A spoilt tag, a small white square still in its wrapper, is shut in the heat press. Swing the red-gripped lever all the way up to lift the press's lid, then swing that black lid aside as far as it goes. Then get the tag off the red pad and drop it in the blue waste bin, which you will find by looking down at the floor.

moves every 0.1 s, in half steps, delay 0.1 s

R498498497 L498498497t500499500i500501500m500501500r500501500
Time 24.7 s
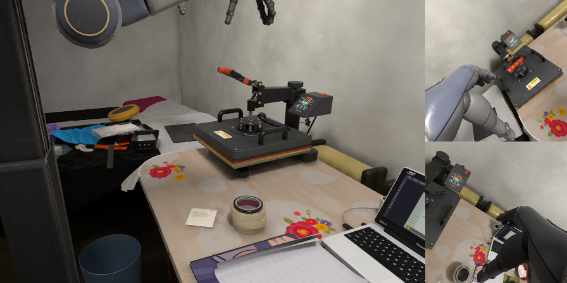C521 R527498487500600500595500531096t515488623i521606624m504606625r487607622l472604602e519470405 L461490556500600500405500469096t515512623i521394624m504394625r487393622l472396602e382493556

L509510496502500496500t500491501i500509501m500509500r500509500l500507504
L531530495503498488500t500489501i500513501m500512500r500512500l500509505
L546548496506496481500t500485501i500514501m500512500r500512500l500509504
L555556495508496477500t500487500i500512500m500512500r500512500l501510504e522582506
L561562495508496474500t500487500i500512500m500512500r500512500l501508503e534596503
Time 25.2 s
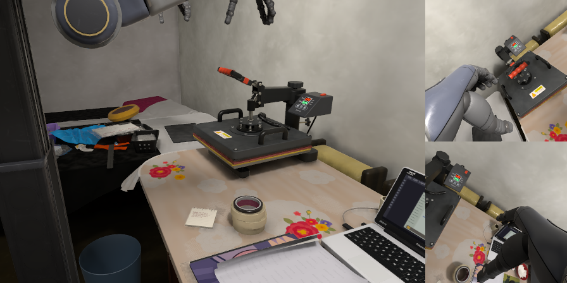C521 R527498487500600500595500531096t515488623i521606624m504606625r487607622l472604602e519470405 L469498556510599503406511467076t515498624i521409626m504406625r488406622l472405607e383500557

L564564496507496473500t500494500i500510500m500512500r500512500l500510502
L564566496507496473500t500494500i500505500m500505500r500505500l500506500
L564566496510496473500t499500500i500500499r500504500l500504500
L564566496511496470500t500490500i500504500m500501500l500502500
L563566499511496470500t500497500i500501500m500503500l500502500
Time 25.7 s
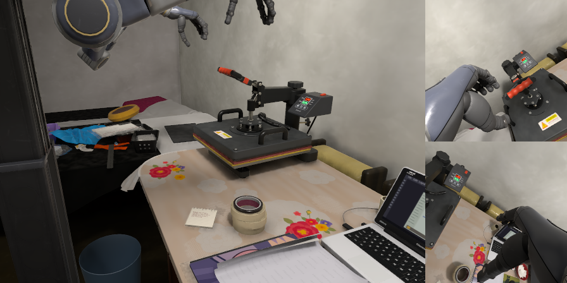C521 R527498487500600500595500531096t515488623i521606624m504606625r487607622l472604602e519470405 L491518556538592512415540466054t515488624i521420625m504418625r488419622l473416609e391533551

L563566499509494471500t501492499i500505500e521604433
L563568501509494469500t500502500i500499500e521600416
L558566505509496469500
L552560507509496471500
L545554507508496477500
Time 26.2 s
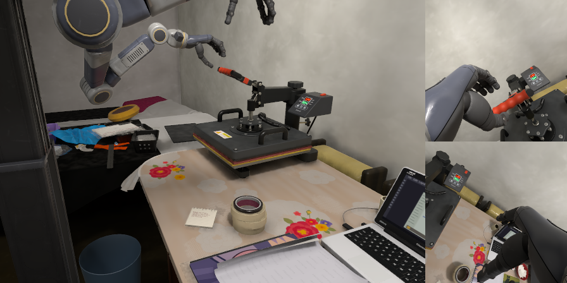C521 R527498487500600500595500531096t515488623i521606624m504606625r487607622l472604602e519470405 L508534557559578520429563467049t515485624i521421625m504421625r488420622l472418609e396556533

L539546509507496485500
L531536509503498493500
L525528507500500497500
L514516505500500497500
L503506500
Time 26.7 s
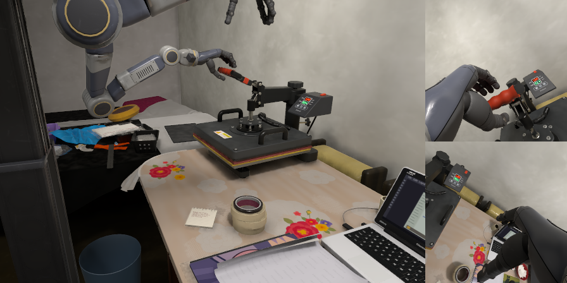C521 R527498487500600500595500531096t515488623i521606624m504606625r487607622l472604602e519470405 L518545560566571524437570468050t515485624i521421625m504421625r488420622l472418609e401564520

L498500497
hold
hold
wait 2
L496496495
L496496495
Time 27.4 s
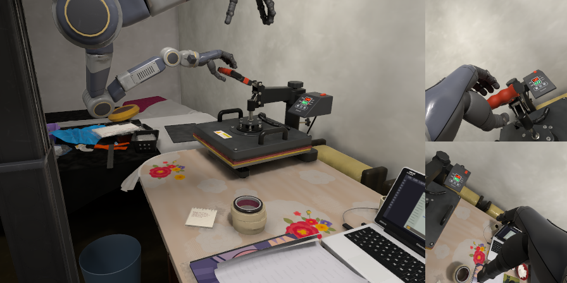C521 R527498487500600500595500531096t515488623i521606624m504606625r487607622l472604602e519470405 L518545560567570524437571468050t515485624i521421625m504421625r488420622l472418609e401565520

hold
hold
L498502497t500495500i500505500m500505500r500505500l500505500
L498504494
Li500505500m500505500r500505500l500505500
Lt500496500i500505500m500505500r500505500l500505500
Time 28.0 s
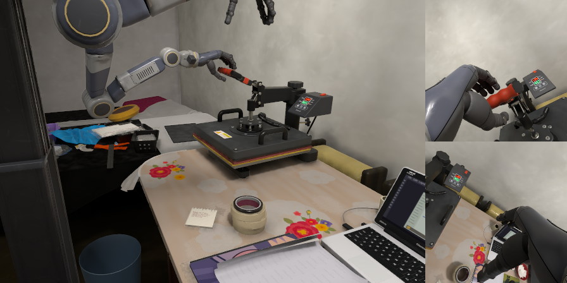C521 R527498487500600500595500531096t515488623i521606624m504606625r487607622l472604602e519470405 L518545560567570524437571468043t515482624i521424625m504424625r488423622l472422609e401565519

L502490499500500503500t500496500i500505500m500505500r500505500l500505500
L507478503499500506500t500496500i500505500m500505500r500505500l500505500
L516464505499498508500t500496500i500505500m500505500r500505500l500505500
L524452510497498512500t500499500i500505500m500505500r500505500l500505500
L537436517496498515500t500496499i500505500m500505500r500505500l500505500e553434607
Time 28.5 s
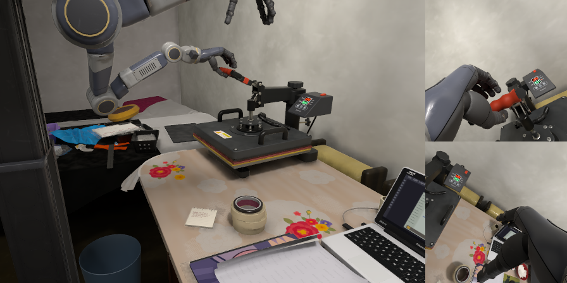C521 R527498487500600500595500531096t515488623i521606624m504606625r487607622l472604602e519470405 L519542561563574524434567467037t515483625i521432625m504432625r488430622l472429609e405563526

L549424524496496515500t500499499i500505500m500505500r500505500l500505500e568414614
L560418528498496514500t499500500i500505500m500505500r500505500l500505500
R501500494 L571426533501496514500t499497501i500505500m500505500r500505500l500505500
L580454536501496514500i500505500m500505500r500505500l500505500
L580472536501496514500i500506500m500505500r500505500l500505500
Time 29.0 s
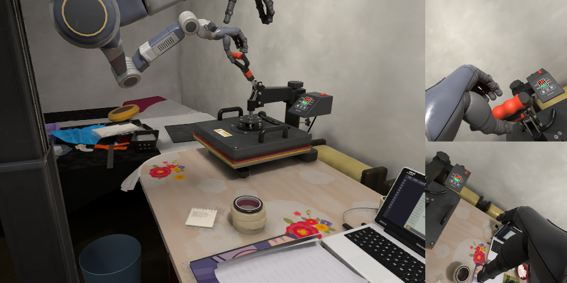C521 R527498487500600500595500531096t515488623i521606624m504606625r487607622l472604602e519470405 L533525568550584522425555462047t515502624i521439626m504439625r488438622l472437609e423541552

L574482538501496512500t500501500i500506500m500505500r500505500l500505500e571434520
L571490537501496509500t500501500i500506500m500505500r500505500l500506500e569442510
L571502537501496509500i500505500m500506500r500505500l501506500e570452498
R496498495 L574514538504496509500t500497500i500502499m500501499r500505500e569458490
L573524536505498506500t501488501i500506497m500502498
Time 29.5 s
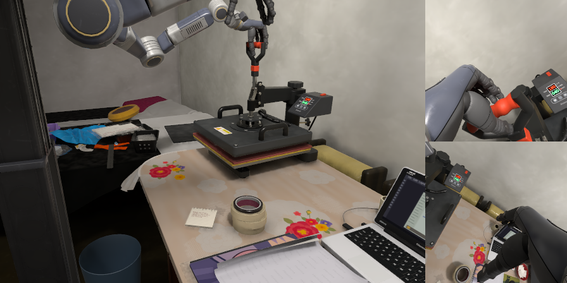C521 R527498487500600500595500531096t515488623i521606624m504606625r487607622l472604602e519470405 L555522579539589523421545459042t515504625i521447626m504447626r488446622l472445609e444524556

L569534534504498505500t500497500i500501500m500501500
L558538529t501498500
L544534523503498500500t500500499
L527526517504498499500
L515518511t500497500
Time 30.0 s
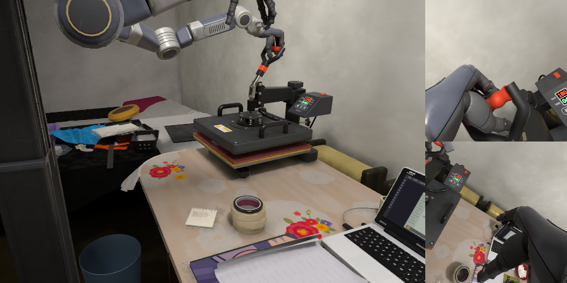C521 R528499487500600500595500531096t515488623i521606624m504606625r487607622l472604602e519470405 L573531588534591525419542459033t515497625i521449626m504449625r488449622l473448609e459517551

L507512507503498500500t500490500
R496498495 L504508502t500483500
L500504500t500482500
Lt500485500
Lt500488500
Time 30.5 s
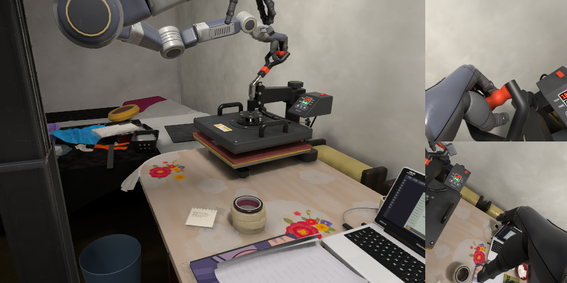C521 R527498487500600500595500531096t515488623i521606624m504606625r487607622l472604602e519470405 L576534590534590527419543459015t515479625i521449626m504449625r488449622l473447609e462517548

Lt500489500
Lt500491500
Lt501492498i500505498m500502499r500504500
Lt501495498i500502499m500499500r499501500l499498500
L498496497t500504499i500490502m499487501r499490501l498493501
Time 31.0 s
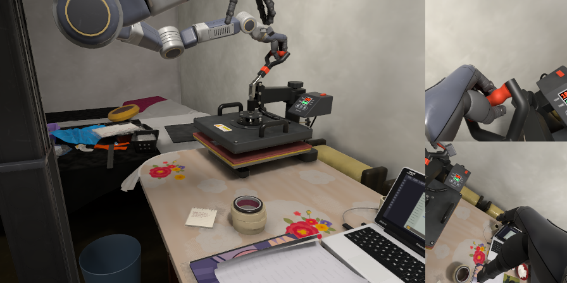C521 R527498487500600500595500531096t515488623i521606624m504606625r487607622l472604602e519470405 L576534590534590527419543459003t515469625i521452625m504450625r487451622l473446610e462517548

L496492495t500514500i501476502m500474501r499473501l498478501
L495490494t500516500i500469501m500474500r499470501l500475500
L493490493t500513500i500480499r501481499
L493492493t500506500i499489498r501492498
L493492493i500497499l500496499
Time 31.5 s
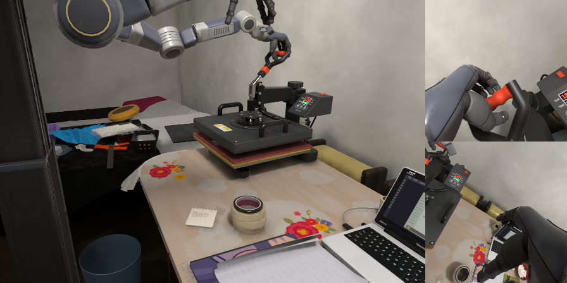C521 R527499487500600500595500531096t515488623i521606624m504606625r487607622l472604602e519470405 L575533590534590527420543459045t515484624i521424626m504423626r486422623l472422610e462517549

L493492493
L493490493
L491488491
L488476487501502502500
L481460484502506503500e491482511
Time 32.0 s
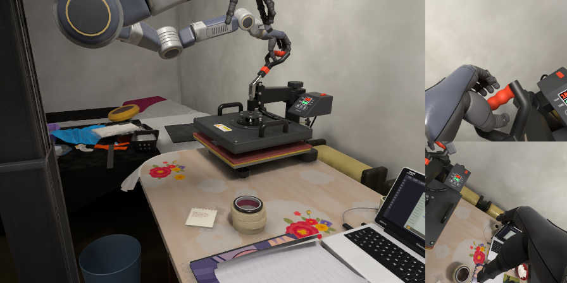C521 R527498487500600500595500531096t515488623i521606624m504606625r487607622l472604602e519470405 L574531589534590527420543459050t515486624i521421625m504421625r487421621l472418609e460517550

L476442480505510504500e489474515
L472434478506510505500e491472514
L477448482505508504500
L490474490
hold
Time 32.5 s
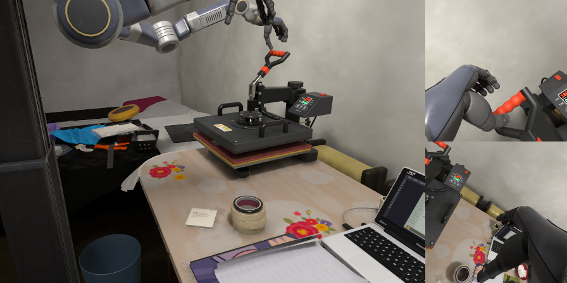C521 R527498487500600500595500531096t515488623i521606624m504606625r487607622l472604602e519470405 L568518585533590529415541466050t515486624i521421625m504421625r487421621l472418609e456512554

hold
L498500497
hold
hold
hold
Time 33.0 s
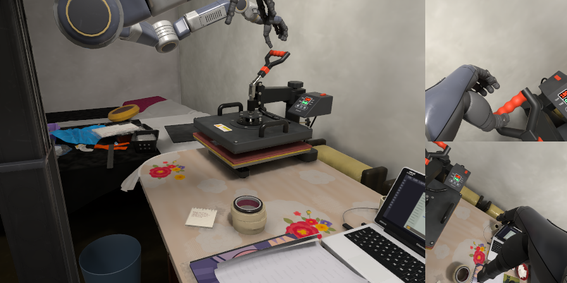C521 R527499487500600500595500531096t515488623i521606624m504606625r487607622l472604602e519470405 L568517584533590528415541467050t515486624i521421625m504421625r487421621l472418609e456512554

hold
Lt500503501i499496501m500504498r500501500
Lt500511501i498487501m500521487r501513496l501506500
Lt500519500i496479500m501533468r501530479l504527493
Lt500522498i495479498m502528458r503537456l507542472
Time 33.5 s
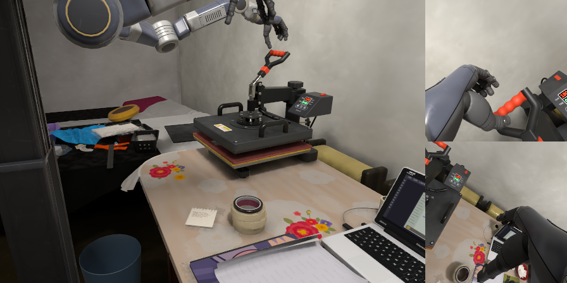C521 R527498487500600500595500531096t515488623i521606624m504606625r487607622l472604602e519470405 L568517584533590528415541467054t515493626i520412627m504435618r488428619l473422609e456512554

Li496487497m502515467r503525452l505534457
Lm501503481r502509471l503515460
Lt500503499m500501491r500501490l500502477
Lm500500495r500500498
Lr500499496l500500497
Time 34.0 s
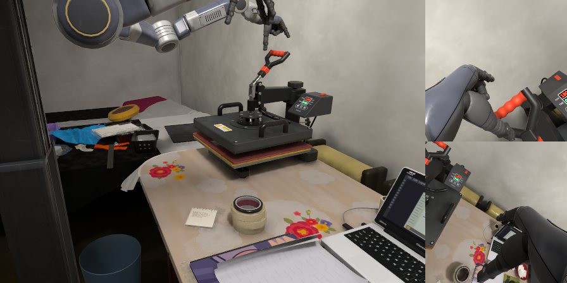C521 R527498487500600500595500531096t515488623i521606624m504606625r487607622l472604602e519470405 L568517584533590528415541467070t515512623i515397625m506456575r490460570l479461562e456512554

hold
Lr500500498
Lr500500499
L492496499501502502500t500490502i500505501
L468494511506508505500t500484501i500512501
L441494528509516509500t500485499i500512501
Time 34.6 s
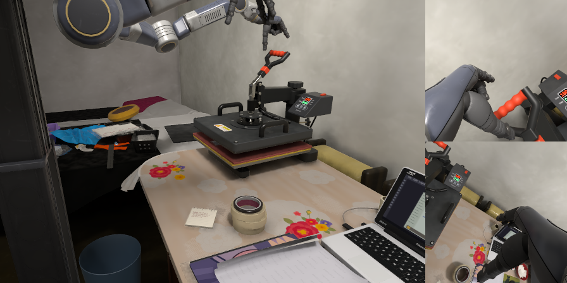C521 R527498487500600500595500531096t515488623i521606624m504606625r487607622l472604602e519470405 L567517585532590529414541469064t515508624i515401626m506456574r490460567l479461560e456512554

L423508543510520510500t500489494i500507499
L416522551511520509500t500495495i500505493
L415530554511520509500t500498496i500502496
L418534554511522512500t500497500i500504498e441516513
L422542549512522513500t502500500i500500498
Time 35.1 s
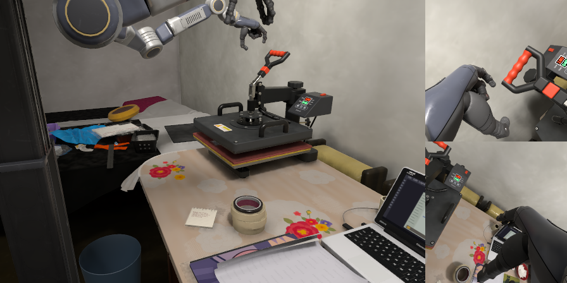C521 R527498487500600500595500531096t515488623i521606624m504606625r487607622l472604602e519470405 L545522599530590533407535489043t515493619i515413622m506456574r490460566l479461560e440517560

L427552546514522512500t501500500
L437568539513522511500t498501499
L447580533513522511500t498501499
L464592521513522511500
L477598512511520509500e493532487
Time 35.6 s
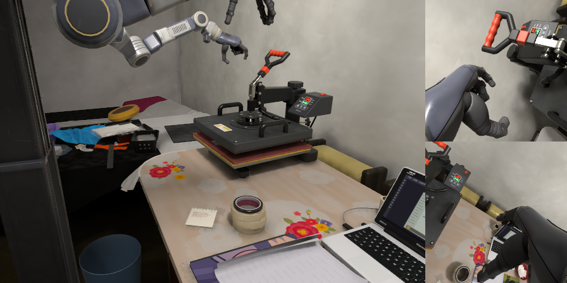C521 R527498487500600500595500531096t515488623i521606624m504606625r487607622l472604602e519470405 L528541611527589537404524513043t515493619i515413620m506456574r490460566l479461560e428525560

L490602503511518509500
L496604498510516510500
L499604496509514509500
L498602497510514507500
L498600494509514506500
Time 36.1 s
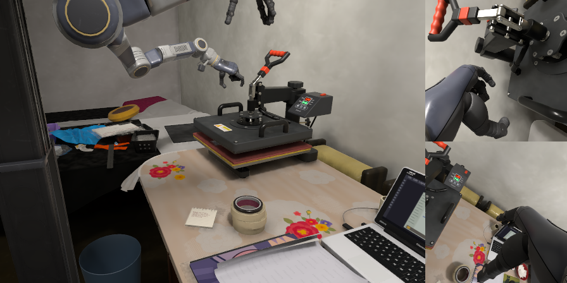C521 R527498487500600500595500531096t515488623i521606624m504606625r487607622l472604602e519470405 L526571612526587541406514530043t515493618i515413620m506456574r490460566l479461560e428535555

L500592493506512505500e524516485
L500574493505508504500e523508491
L499552491504504502500
L500526476500498503500
L500504458494492502500
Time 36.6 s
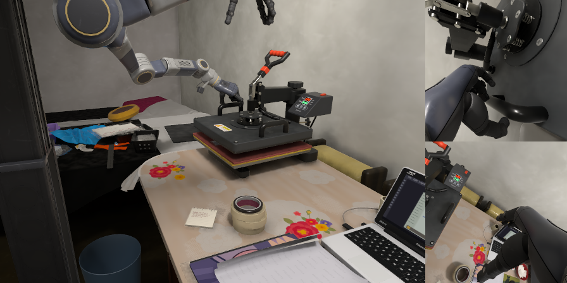C521 R527499487500600500595500531096t515488623i521606624m504606625r487607622l472604602e519470405 L526592610525587543408509537043t515493618i515413620m506456574r490460566l479461560e432541550

L498494440490484500500
L500494418486478501500t503498500
L505490400484474502500t508498500
L513490395484472502500t509497500
R499498491 L521492396484472499500t510497499
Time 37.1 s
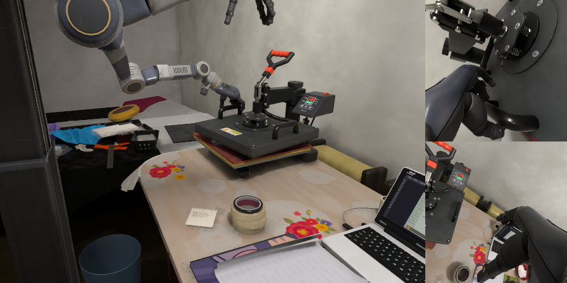C521 R527498488500600500595500531096t515488623i521606624m504606625r487607622l472604602e519470405 L526592593518591537403511520044t510494619i515413620m506456574r490460566l479461560e424548546

L526492400484474499500t509497499e506524474
L534494404486474498500t508496499e517520475
L539494407486474498500t507497499
R499500496 L543492410486476495500
L551494414488476494500
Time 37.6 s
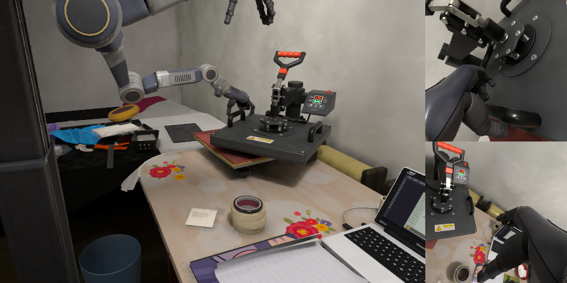C521 R527498487500600500595500531096t515488623i521606624m504606625r487607622l472604602e519470405 L533592569512595528401514495044t516494619i515413620m506456574r490460566l479461560e426556538

L558492416486476495500t505497499
R499498496 L563492420486478495500
L568494426486478495500t505496498
L570492432486478495500t504496498
L570492440489478495500e570476491
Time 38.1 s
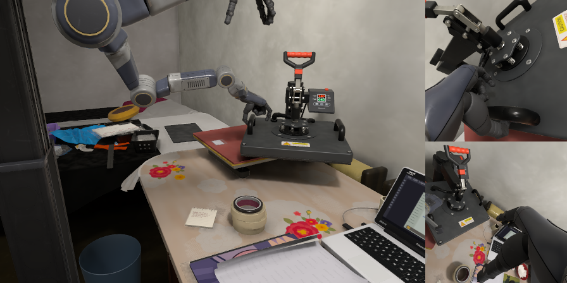C521 R527498487500600500595500531096t515488623i521606624m504606625r487607622l472604602e519470405 L549592549511598518405515472043t517493618i515413620m506456574r490460566l479461560e439558531

L565490450489482495500t503496499
L553490464492486496500t502497500
L537490476495490496500
L519490486496494498500t500497500
R498498497 Lt500497499
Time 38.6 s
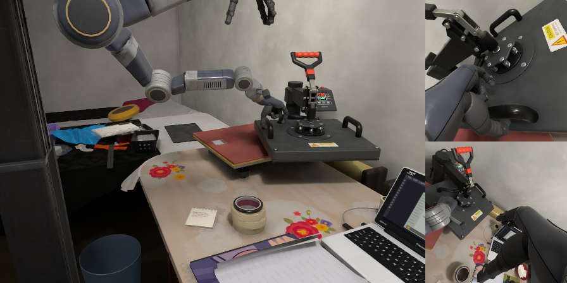C521 R527498487500600500595500531096t515488623i521606624m504606625r487607622l472604602e519470405 L562592539511599512410515459043t517492618i515413620m506456574r490460566l479461560e454553528

Lt501497499
hold
L500488497t501499502i499498503
R499500496 L482480498
L466466500i500499502
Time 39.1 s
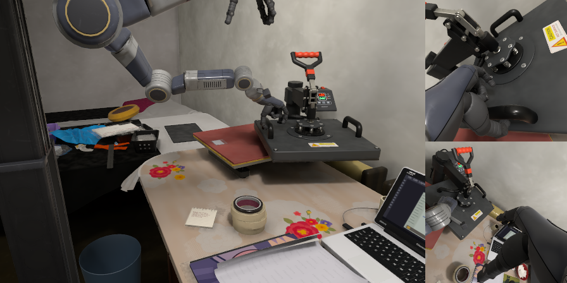C521 R528498487500600500595500531096t515488623i521606624m504606625r487607622l472604602e519470405 L562592539512599511410515459045t516494619i515412621m506456574r490460566l479461560e454553528

L465446506t500497501
L465434513498500504500t499502501
L444448525496502505500
L422470539495502506500
L410488546495502506500t499502500e438518513
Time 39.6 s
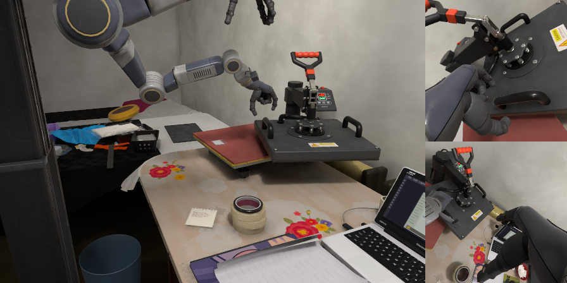C521 R527498487500600500595500531096t515488623i521606624m504606625r487607622l472604602e519470405 L549578543510599509410513459044t516493621i515412622m506456574r490460566l479461560e447554531

L407496545495502506500
L406502544495502506500
L407510542495504506500
L412526542495504506500
L419544539495502506500t499500500
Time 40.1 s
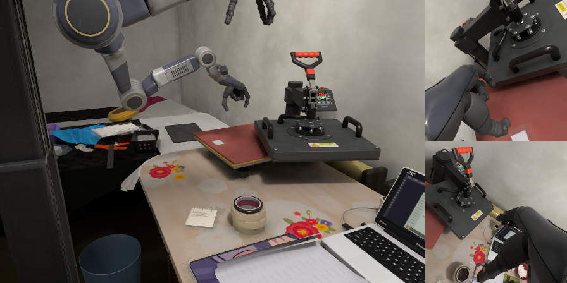C521 R527498487500600500595500531096t515488623i521606624m504606625r487607622l472604602e519470405 L523579556505600504408506461046t515495621i515412622m506456574r490460566l479461560e429561530

L433564531496502505500
L449578522496502505500
L466588515t501500500e478512469
L480590510500500503500t501500500
L490578503500500503500
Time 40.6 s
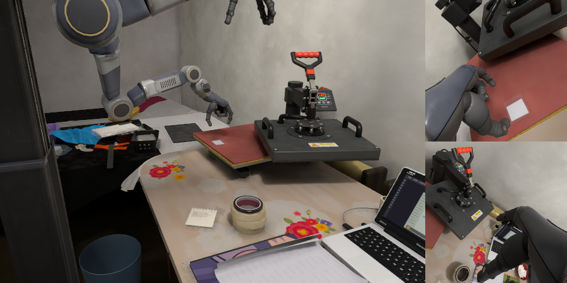C521 R527498487500600500595500531096t515488623i521606624m504606625r487607622l472604602e519470405 L509603564501600500407501462045t515494621i515412622m506456574r490460566l479461560e417567518

L494556499
L498528497
L498506497500500500500
hold
hold
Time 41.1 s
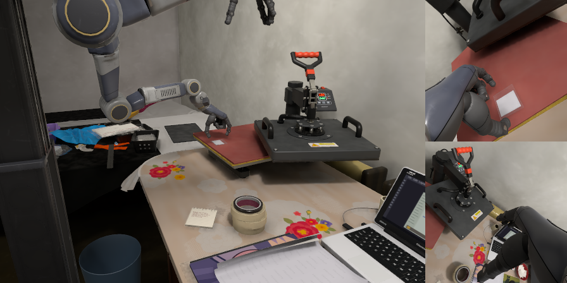C521 R527498487500600500595500531096t515488623i521606624m504606625r487607622l472604602e519470405 L508611564500600500407500462045t515494621i515412622m506456574r490460566l479461560e417568516

hold
L500500497
L502516496
L504532495
L501532494
L499522496
L499510496
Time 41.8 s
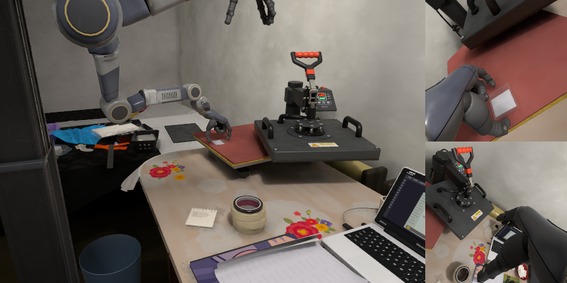C521 R527498487500600500595500531096t515488623i521606624m504606625r487607622l472604602e519470405 L509616563500600500407500463045t515494621i515412622m506456574r490460566l479461560e417568515

L498504497t501500500
hold
Lt500501500
Lt499498499i500504495
L498512497t500494492i500505492
L498520497t500494491i500505492
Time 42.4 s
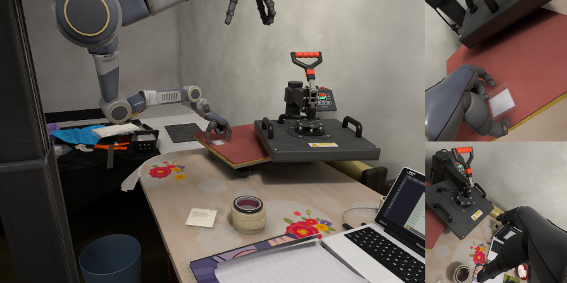C521 R527498487500600500595500531096t515488623i521606624m504606625r487607622l472604602e519470405 L509617563500600500407500462045t515494621i515413621m506456574r490460566l479461560e417568515

L499520498t501494492i500504493
L502516499t501494493i500504493
Lt502494494i501505494
L500508497t501494496i501505497
Lt500498500i500501500
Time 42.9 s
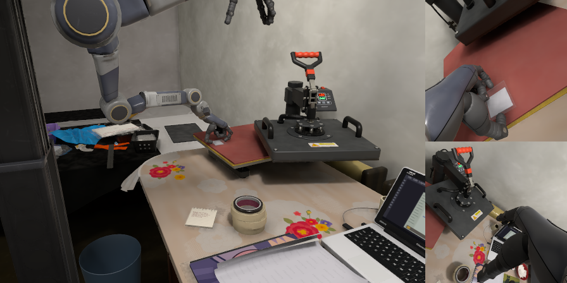C521 R527498487500600500595500531096t515488623i521606624m504606625r487607622l472604602e519470405 L508620563500600500407500462033t515486608i516421609m506456574r490460566l479461560e418569515

Lt499497500i500505500m500500498r500500498l500500499
Lt499496500i500506500m500500497r500500497l501500497
Li501506500m500500497
L499502498m500500497r500500497l501499497
L499494498m500500497r500500497l500500497
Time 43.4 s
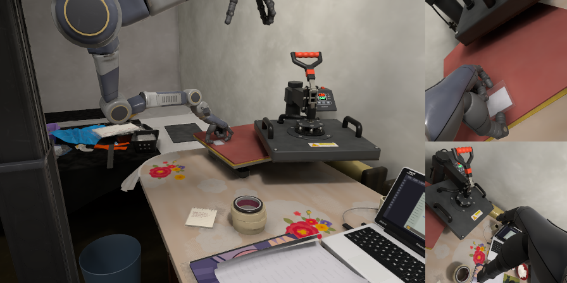C521 R527498487500600500595500531096t515488623i521606624m504606625r487607622l472604602e519470405 L509620563500600500407500462032t516486608i515420609m506456571r490460564l479461557e418569515

L498486497
L499478498m500500497r500500497l500500498
L499470498
L499458498m500500497r500499498l500499498
L496454498
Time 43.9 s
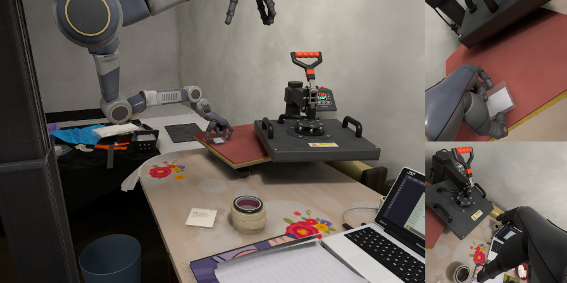C521 R527498487500600500595500531096t515488623i521606624m504606625r487607622l472604602e519470405 L509616563500600500407500462032t515486609i516420609m506456567r490460560l479460554e417569515

L498470497
Lm500499499r499499499l500499499
L499498498
L499498498
L493498497
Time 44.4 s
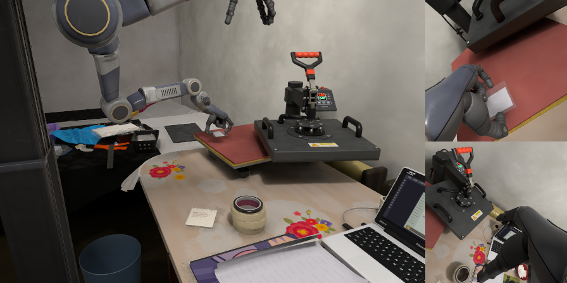C521 R527498487500600500595500531096t515488623i521606624m504606625r487607622l472604602e519470405 L509610563500600500407500462033t515486609i516420609m506456565r490458558l478459552e417568516

L467494489501492502500e484510475
L436492480502482503500
L416494472500476503500
L406498469500474503500
L402500470502476503500
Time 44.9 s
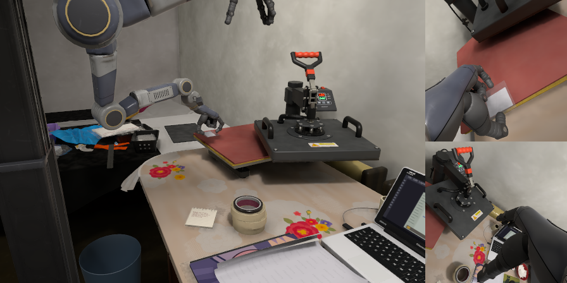C521 R527498487500600500595500531096t515488623i521606624m504606625r487607622l472604602e519470405 L497609560499600500412499452033t515486609i516420609m506455565r490458558l478459552e414572501

L403502472502476503500
L403506472501476504500
L400510471501478504500
L398512472501480502500e540464405
L400514471501482502500e537462419
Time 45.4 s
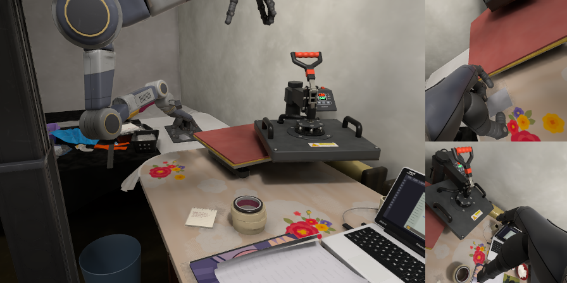C521 R527498487500600500595500531096t515488623i521606624m504606625r487607622l472604602e519470405 L470610552497600501426498433033t515486609i516420609m506455565r490458558l478459552e421569465

L402516470501482502500e527464436
L403520472503482500500e521468450
L404524473502484499500e517472463
L404528473502486499500e513478473
L407532474502486499500e509486481
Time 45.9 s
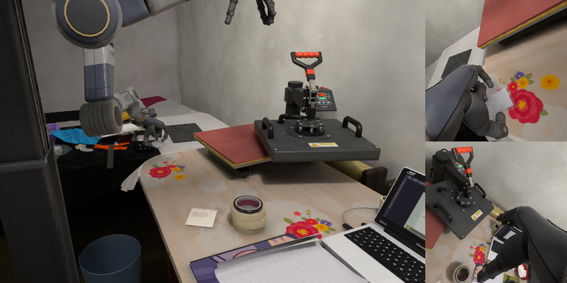C521 R527498487500600500595500531096t515488623i521606624m504606625r487607622l472604602e519470405 L443616544497600502438500421033t515486609i516420609m506455565r490458558l478459552e429559448

L408536472502488499500e507494490
L410540474502490499500e504500499
L411544476502490499500e501506509
L415550478502490499500e497512517
L419556480500490497500e496518525
